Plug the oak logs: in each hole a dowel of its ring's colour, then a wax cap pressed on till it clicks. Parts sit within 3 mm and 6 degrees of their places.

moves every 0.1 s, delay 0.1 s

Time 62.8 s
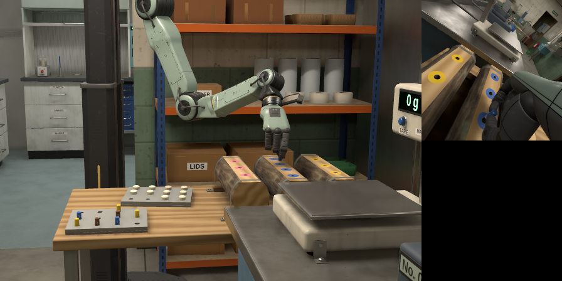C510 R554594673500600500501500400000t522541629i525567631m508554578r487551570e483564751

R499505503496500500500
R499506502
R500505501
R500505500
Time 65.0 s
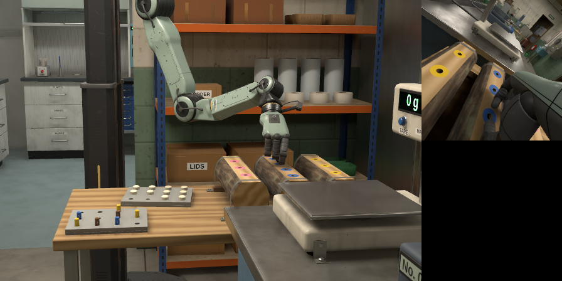C510 R553597673500600496501496400017t522531629i523582630m508553584r487549575e481565754

R484475490500501500500t500502499i500498500r500499504
R470476480500502500500m500500503
R460485474501505500500
R455494472501507501500
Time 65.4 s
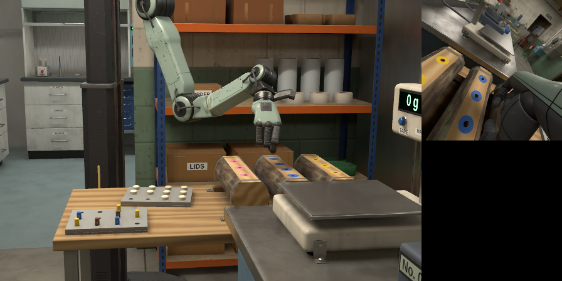C510 R542588666500600497497497400015t522532628i523580630m508553589r487548579e478565750

R454499471500508501500
R455500471500508500500
R455501471500508500500
R454501470500508500500
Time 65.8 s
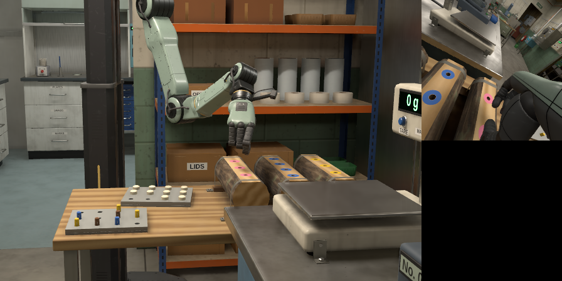C510 R521588653500600498485498401015t522532628i523580630m508553589r487548579e472566746

R454501470500508500500
R454501471500508501500
R454502471500507501500
R455503471500507500500
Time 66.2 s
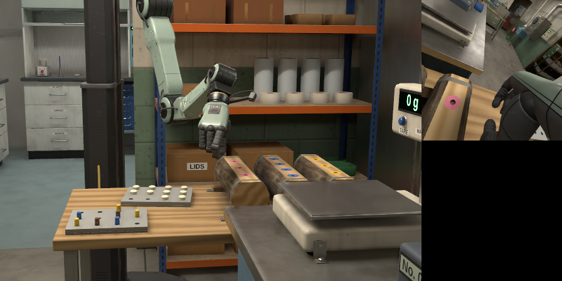C510 R501589640500600499474499404015t522532628i523580630m508553589r487548579e467565741

R455503471500508500500
R454504471500508501500
R454505471499508501500
R455506471499508500500
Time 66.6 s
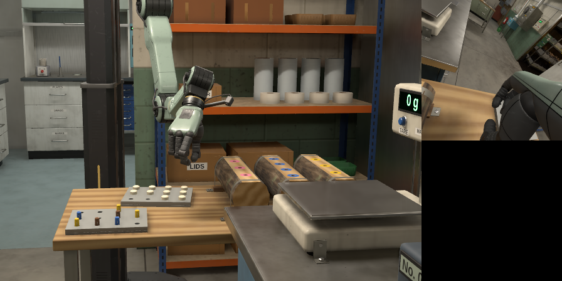C510 R480590627500600499462499407015t522532628i523580630m508553589r487548579e462563734

R455508471500508500500
R455509471500508501500
R456510471499508501500
R457513472499508500500
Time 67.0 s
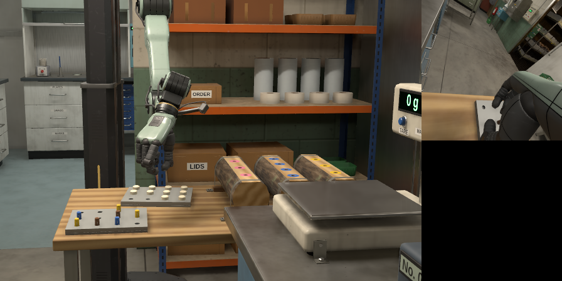C510 R460595614500600500451500413015t522532628i523580630m508553589r487548579e456559725

R457517473500508500500
R458521474500508500500
R463527476499507501500
R470533480499506501500
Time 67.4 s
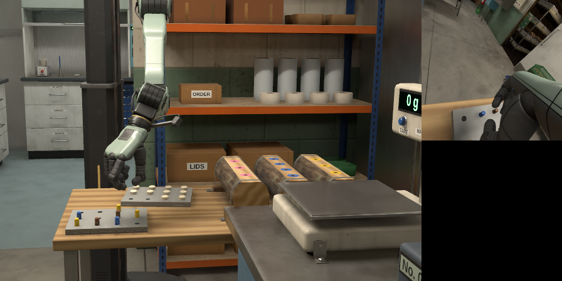C510 R441604603500600501441501419015t522532628i523580630m508553589r487548579e450553715

R483531488
R493524495
R499513499
hold
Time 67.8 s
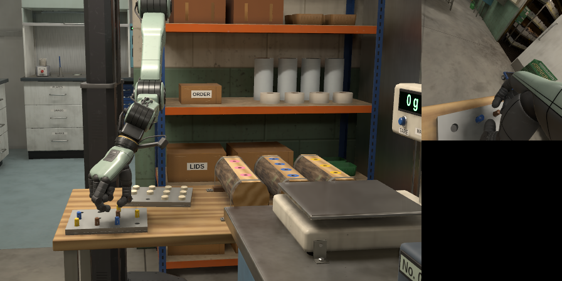C510 R436615599500600501439500421015t522532628i523580630m508553589r487548579e448550712

R501500500
hold
R501502500i500499500
R503512499t500503500i500495500
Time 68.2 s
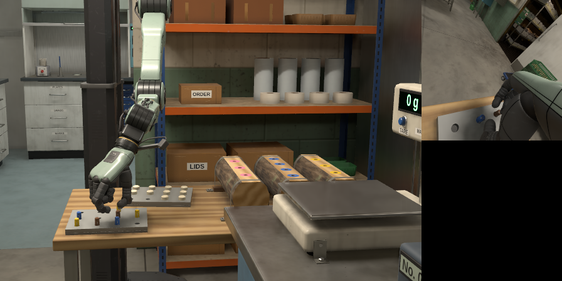C510 R436615599500600500439500421014t522533628i523580630m508553589r487548579e449550712

R505521497t500504500
R504520497t500504500i500495500
R501513499t500503500i500495500
R500507501i500495500
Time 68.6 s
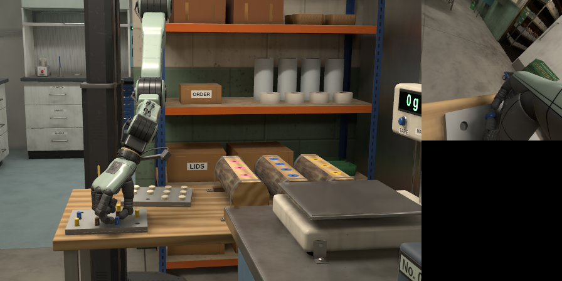C510 R438623598500600500439500421007t522537629i524573631m508553589r487548579e449548709

Rt500502500i501495500
Rt500503500i501495500
Rt500503500i501495500
Rt500504500i500495500
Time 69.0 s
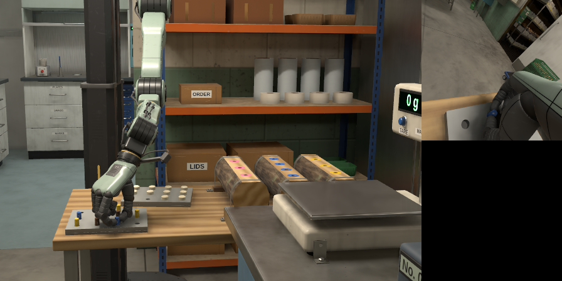C510 R438623598500600500439500421002t522539629i525568631m508553589r487548579e449548709

Rt500501499i500499499
Rt500503498i500498498m500500496r500500497
Rr500500496
R500498500t501504498i501495498m500500496
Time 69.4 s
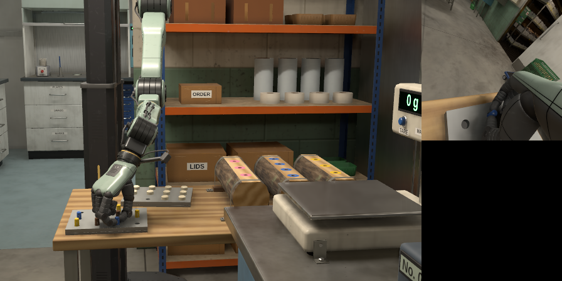C510 R438623598500600500439500421001t522540628i525567631m508553586r487548577e449548709

R500492500t501504499m500500496r500500497
R500484500m500500496r500500497
R504473502m500500496r500500497
R511463506m500500496r500501497
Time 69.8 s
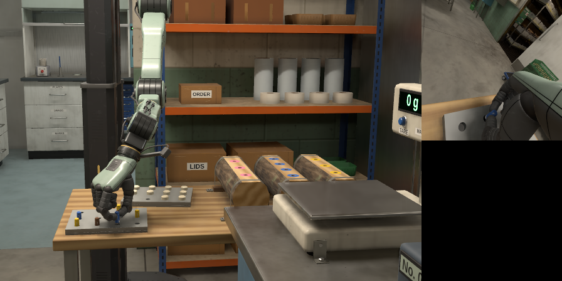C510 R438616599500600500439500421000t522540628i525567631m508553581r487548573e450550711

R522460511500497500500
R532463515500494500500
R539470519501493500500m500501499r499501498
R543476521501492500500
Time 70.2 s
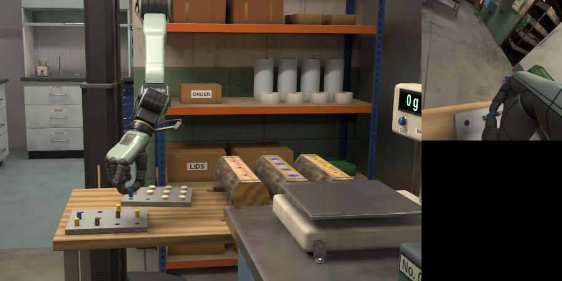C510 R451600605500600499445499417001t522540628i525567631m508553578r487550570e454555718

R546480522501492500500
R547484523501492500500
R548487523501492500500
R549490523501492500500
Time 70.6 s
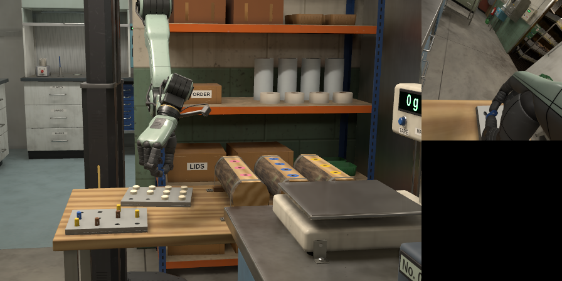C510 R471593615499600499455499411001t522540628i525567631m508554578r486550569e460558725

R549492523501492499500
R549493523501491499500
R549494523501491500500
R548495524501492500500
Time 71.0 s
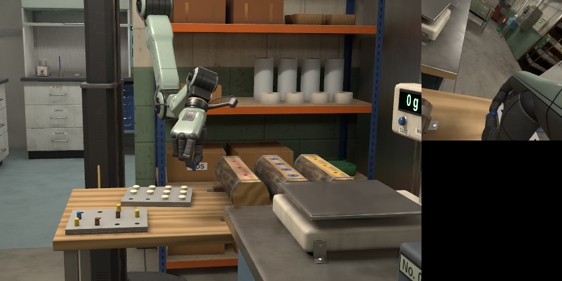C510 R493589625499600500467500405001t522540628i525567631m508554578r486550569e467560730

R548496524500492499500
R549497524500492499500
R549498523501492500500
R548498523501492500500
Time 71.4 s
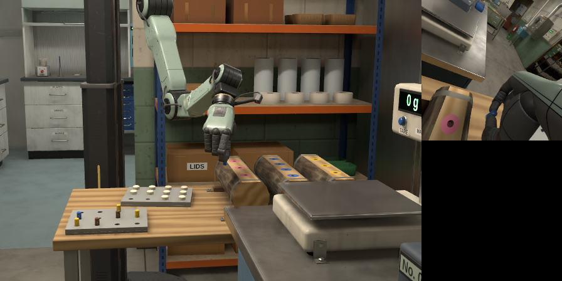C510 R515588635499600500479500402001t522540628i525567631m508554578r486550569e474561734

R548499523500492499500
R548499523500492499500
R548499524500492499500
R548500524501492500500
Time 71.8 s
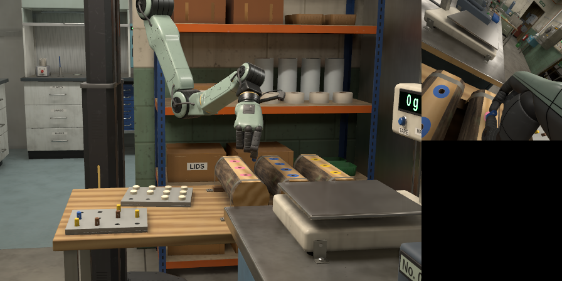C510 R536588646500600499491499400001t522540628i525567631m508554578r486550569e481560738

R547504522501495500500
R544507520500498499500
R531513515
R517514509
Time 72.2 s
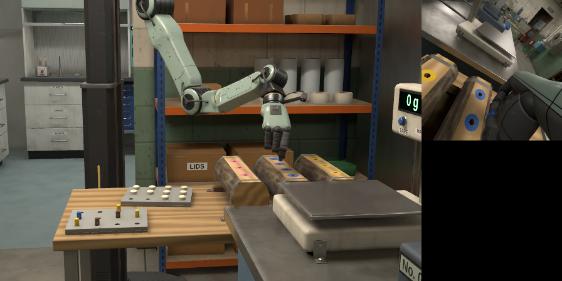C510 R554591654500600500496500400001t522540628i525567631m508554578r486550569e489557740

R506510504
hold
hold
hold
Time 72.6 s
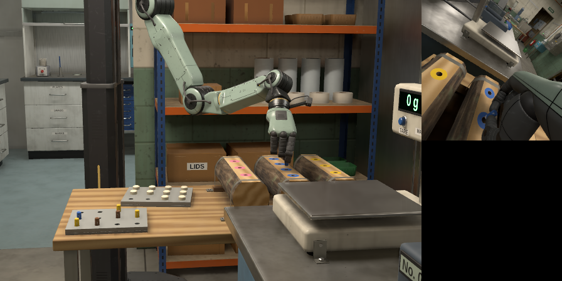C510 R556594655500600500496500400001t522540628i525567631m508554578r486550569e490557740

R499504500
R499507501
R500506501
R501504500
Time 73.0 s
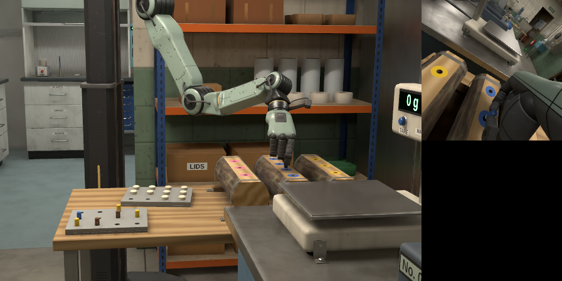C510 R556596655500600500496500400001t522540628i525567631m508554578r486550569e489557741

R500505499
R500506500
R500506500
R500506500
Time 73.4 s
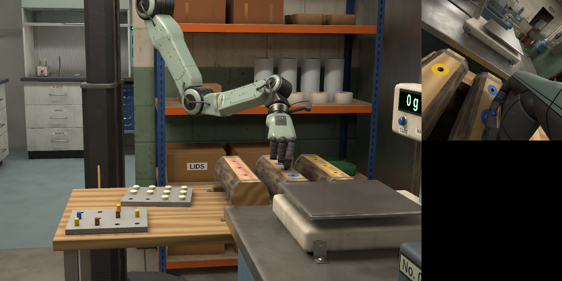C510 R556598655500600500496500400001t522540628i525567631m508554578r486550569e489558741

hold
R500501500
hold
hold
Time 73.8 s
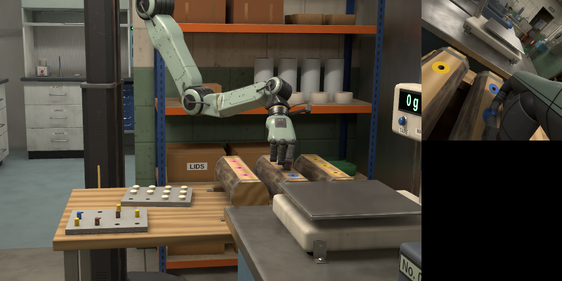C510 R556599655500600500496500400001t522540628i525567631m508554578r486550569e489558741

R500500500t500502499i500498499
R500501500t500499500i500499500
Ri500501500
hold
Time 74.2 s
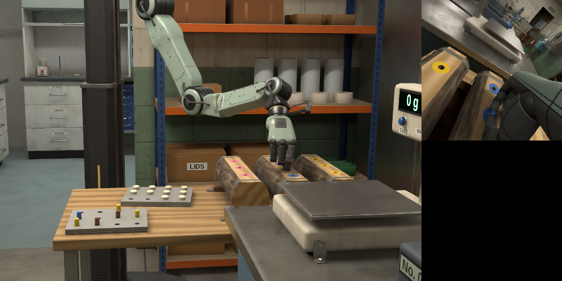C510 R556599655500600500496500400002t522539629i525567631m508554578r486550569e489558741

Rt500499500i500502500
Ri500502500
R500499500t500495500i499506500m500500501r500500501
R500497500t500492500i498513500m500499506r500499505
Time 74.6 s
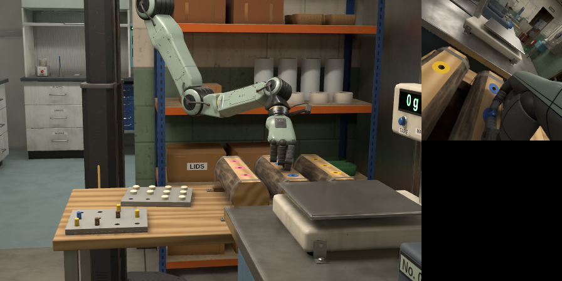C510 R556599655500600500496500400006t522537629i524570631m508554578r486550569e489558741

R499489500m500499508r500499507
R496480499t500498500i499506500m500499508r500499507
R484475495t500501500i500501500m500500505r501499505
R470476490500501500500t500502500i500499500m499500503
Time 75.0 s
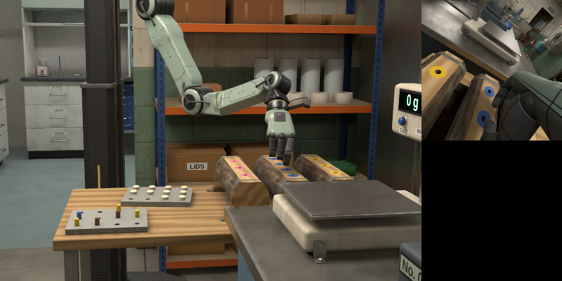C510 R553592654500600500496500400016t522532629i523581631m508552587r486548578e488558741

R458485487500503500500r500500502
R452494485501505500500m500500501
R451499485501507501500m500500501
R450500485500507501500
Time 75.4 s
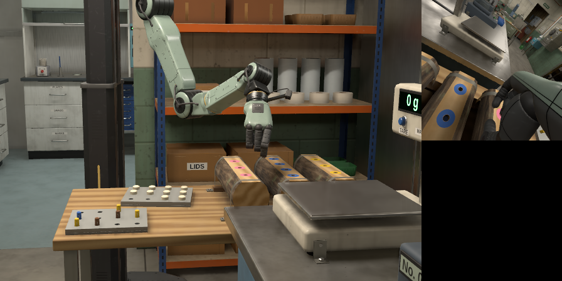C510 R533588648500600500489500401014t522533629i523580631m508552589r486548580e479561740

R451500484500506501500
R451501485500506501500
R451500485500506500500
R450501485500506500500
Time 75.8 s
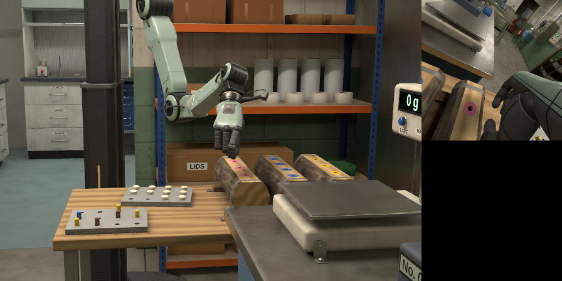C510 R511588641501600500480500402014t522533629i523580631m508552589r486548580e471564739

R450501484500507501500
R451502484500507501500
R451502485499506501500
R451502485499506501500
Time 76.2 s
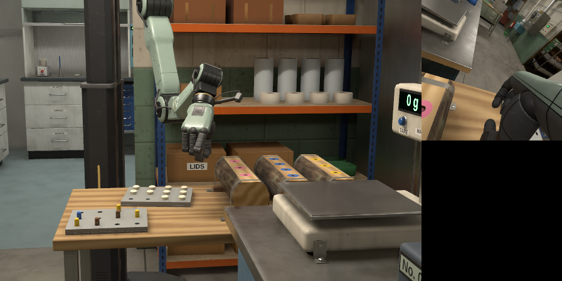C510 R489589634500600500470500405014t522533629i523580631m508552589r486548580e463565738

R451503485500507500500
R451504484500506500500
R451504484500506501500
R451504485500507501500
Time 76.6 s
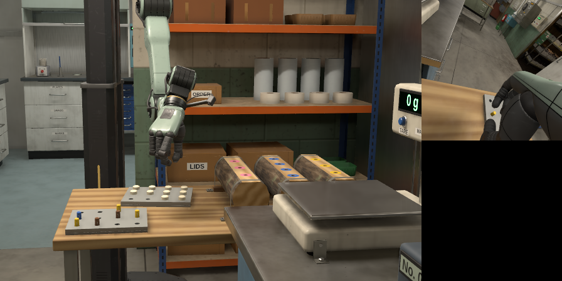C510 R467590627500600500461501408014t522533629i523580631m508552589r486548580e456564735

R451506485499506501500
R451507485499506500500
R451508485500507500500
R452508485500507501500
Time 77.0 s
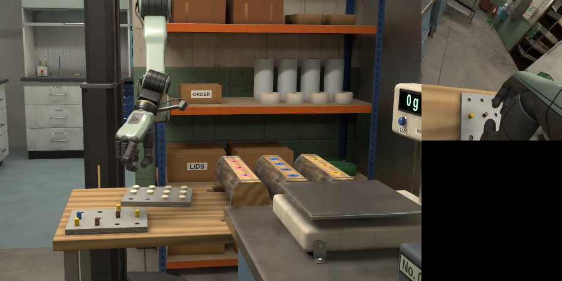C510 R445593621501600501452501412014t522533629i523580631m508552589r486548580e450563731

R452511485499506501500
R453513485499506501500
R454517486499506500500
R456520486499506500500
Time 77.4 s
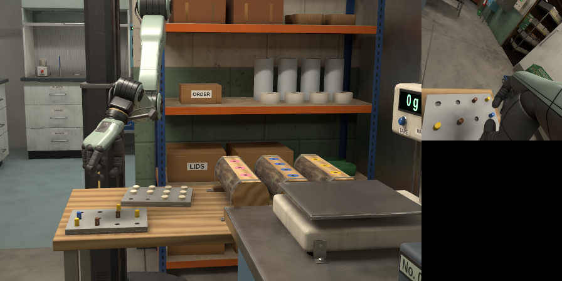C510 R423599614501600500444501417014t522533629i523580631m508552589r486548580e443560726

R461527488500505501500
R468531490499504501500
R480529494499503501500
R491522497
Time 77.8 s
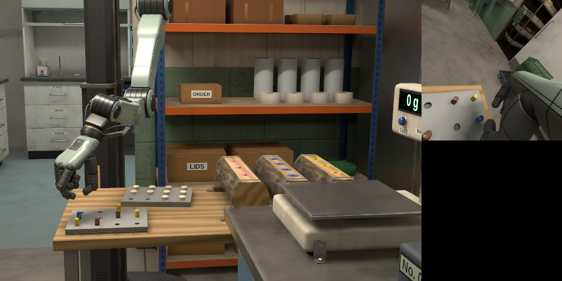C510 R409612610501600501439501421014t522533629i523580631m508552589r486548580e437557722

R499512499
hold
hold
hold
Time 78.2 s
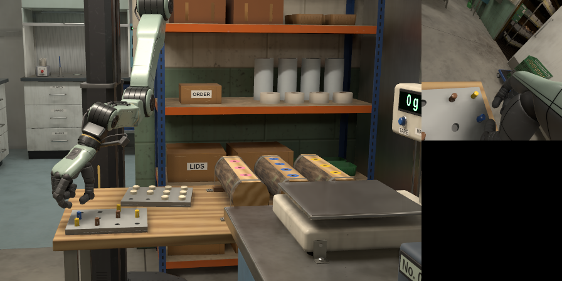C510 R409615610500600500439500421014t522533629i523580631m508552589r486548580e437557721

R503511498t500501500i500498500
R505522496t500505500i500495500
R503521497
R501513499i501495500
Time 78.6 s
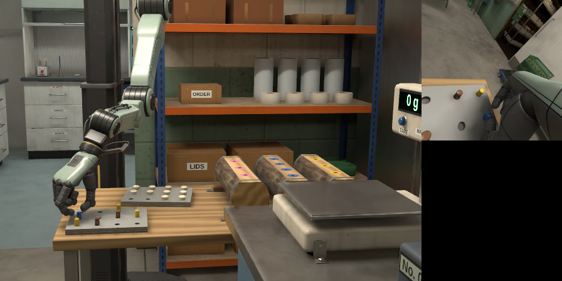C510 R410622609500600500439500421009t522537629i523576631m508552589r486548580e438556720

R500505500i501495500
R500501501t500501500i501495500
Rt500502500i500495500
Rt500503500i500495500
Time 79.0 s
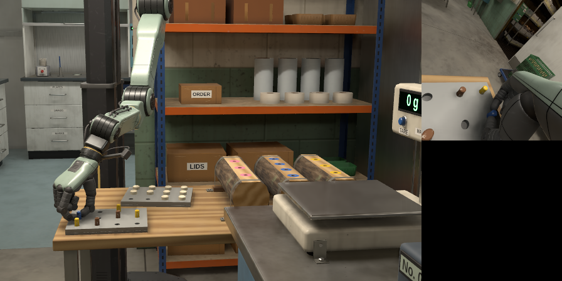C510 R410623609500600500439500421003t522539629i524570631m508552589r486548580e438556720

Rt500503500i500495500
Rt500499500i500499500
Rt501501499i501498498m500500499r500500499
Rt501503498i501497497m500500496r500500496
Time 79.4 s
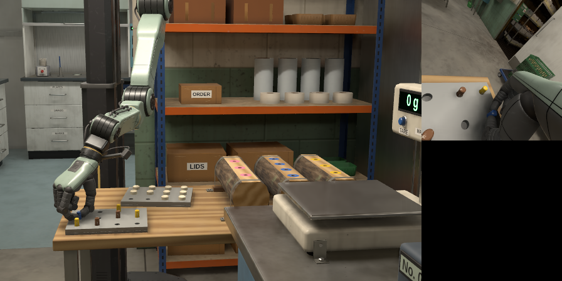C510 R410623609500600500439500421002t522539629i525568631m508552589r486548579e438556720

R500499500
R500493500t500504499i500496499m500500496r500500496
R501485500m500500496r500500497
R505474501m500500496r500500497
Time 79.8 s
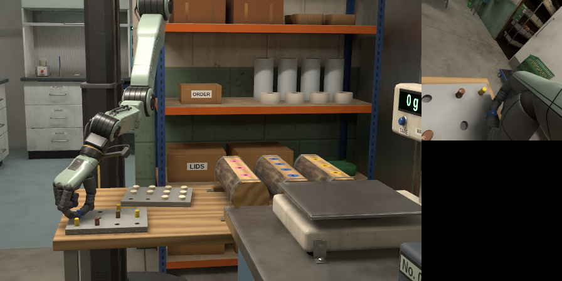C510 R410620609500600500439500421000t522540628i525567631m508553584r486549574e438556720

R512465503m500500496r500501497
R523462505500498500500m500500496r500501497
R534465507500495500500
R542471508501494500500m500501498r500501498
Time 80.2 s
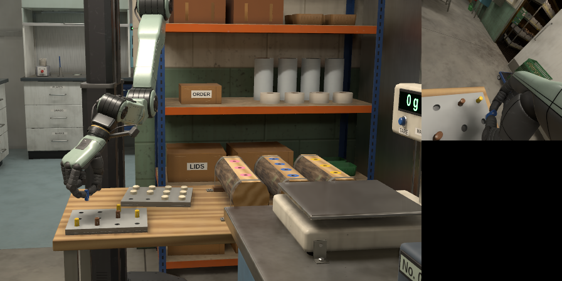C510 R419604610500600499442499419000t522540629i525567631m508553579r486550571e442559723

R547477509501493500500
R549481509501492500500
R550484510501492499500
R551487510501492499500
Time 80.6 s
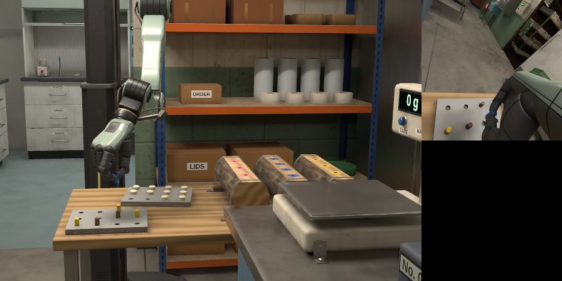C510 R441595614500600499451499413001t522540629i525567631m508554578r486550569e449561727

R551489510501492500500
R551491510500493500500
R551493510500493499500
R551494510501492499500
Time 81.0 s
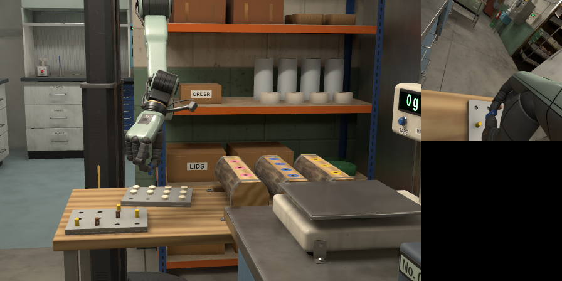C510 R463591619499600499461499408001t522540629i525567631m508554578r486550569e456562729

R552494510501492499500
R552495510500492499500
R551496510500492500500
R551496510500493500500
